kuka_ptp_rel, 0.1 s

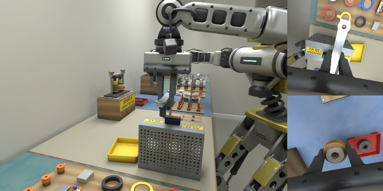R joints 92 85 -89 81 -91 93 -152, 384 -557 121, 0 -1 -100, 52 85 0, 53. L joints 107 30 -100 54 103 -97 -97, 577 256 216, 0 0 -100, 86 -51 0, 17. Torso joints 318. Base. Camera 738 704 335, -22 -95 -22, -98 22 2

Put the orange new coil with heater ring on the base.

R: PTP_REL {A1 2.38, A2 -1.20, A3 -2.13, A4 2.72, A5 0.77, A6 0.38, A7 0.85}
R: GRIP(42.6)
L: PTP_REL {A1 0.13, A2 0.04, A3 -0.21, A4 0.10, A5 0.17, A6 0.08, A7 0.03}
L: GRIP(0.0)
